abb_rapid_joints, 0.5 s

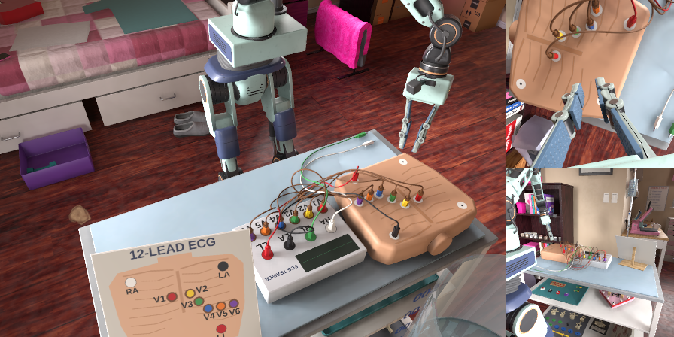R joints -12 48 16 81 -31 51 99, 617 171 194, 16 -16 -97, -84 -54 -5, 21. Torso joints 421. Base. Camera 1157 -542 860, -65 31 -69, 43 90 0
MoveAbsJ [-11.8,48.1,15.5,81.1,-30.9,50.7,99.0], vmax, fine, tool0;
g_MoveTo 21.2;
Set_torso [421.2];
Set_base [0.0,0.0,0.0];

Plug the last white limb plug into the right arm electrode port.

MoveAbsJ [3.9,46.1,25.6,89.7,-14.3,47.0,91.1], vmax, fine, tool0;
Set_base [-0.1,0.0,0.0];
